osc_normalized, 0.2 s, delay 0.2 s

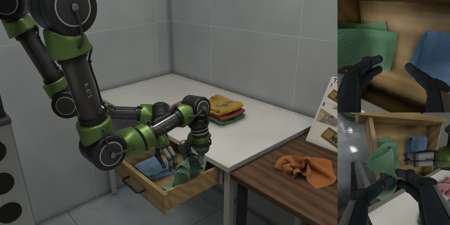R 492 -159 841, 8 52 -85, -1 85 52, 1, tips 0 -7 141, 12 11 146, -12 11 146. L 492 -17 746, 8 -31 -95, -1 95 -31, 43, tips 0 31 146, 12 -29 147, -12 -29 147. Base. Camera -205 -988 1479, 55 74 -38, 79 -61 -5

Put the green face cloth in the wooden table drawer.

[0.000, 0.000, 0.000, 0.000, 0.000, 0.000, 1.00, 0.000, 0.000, 0.000, 0.000, 0.000, 0.000, 0.000, 0.000, 0.000, 0.002, 0.071, 0.071, -0.140, -0.012, 0.001, 0.45, 0.000, -0.026, -0.006, 0.000, 0.019, -0.006, 0.000, 0.019, -0.006, 0.000, 0.000, 0.000]
